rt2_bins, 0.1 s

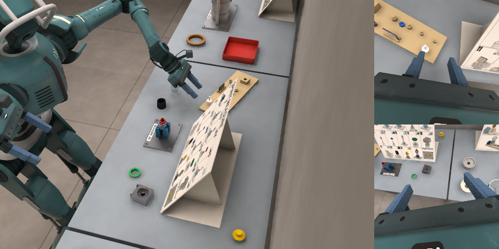R 285 -323 342, 72 17 -67, 29 -95 8, 110. L 555 273 99, 70 -3 -71, -5 -100 -1, 50. Base. Camera 818 -903 1092, -18 69 -70, 97 25 1

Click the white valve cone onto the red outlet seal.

0 128 128 128 128 128 128 0 132 134 125 126 127 131 139 128 128 128
